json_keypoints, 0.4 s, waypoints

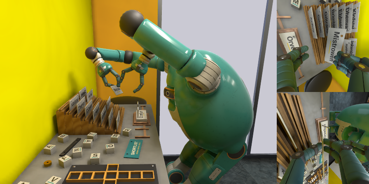R 429 -132 183, -59 25 -77, -78 5 62, 0, tips 0 -9 144, 12 7 146, -12 7 146. L 362 -71 197, 54 -1 -84, 82 -23 53, 76, tips 0 47 146, 12 -46 147, -12 -46 147. Base. Camera 367 946 414, -5 -97 -24, -100 6 -1
{"right": {"points": [499.7, -162.3, 274.6, 436.5, -132.5, 176.6, 420.9, -131.5, 189.0], "thumb": [0.0, -8.8, 144.2], "index": [11.5, 7.2, 146.1], "middle": [-11.5, 7.0, 146.2]}, "left": {"points": [297.6, -69.7, 297.9, 401.6, -82.2, 222.1, 322.8, -60.0, 171.4], "thumb": [0.0, 47.3, 145.7], "index": [11.5, -46.2, 146.8], "middle": [-11.5, -45.9, 146.5]}, "base": [0.0, 0.0, 0.000]}

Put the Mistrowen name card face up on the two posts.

{"right": {"points": [494.3, -155.7, 263.3, 420.3, -121.2, 174.8, 406.0, -120.5, 189.4], "thumb": [0.0, 0.8, 139.6], "index": [11.5, -1.0, 142.3], "middle": [-11.5, -1.1, 142.7]}, "left": {"points": [314.0, -67.2, 269.9, 429.8, -85.9, 215.4, 364.0, -57.6, 151.0], "thumb": [0.0, 47.5, 145.7], "index": [11.5, -47.3, 146.6], "middle": [-11.5, -46.1, 146.5]}, "base": [-0.2, -0.2, 0.000]}
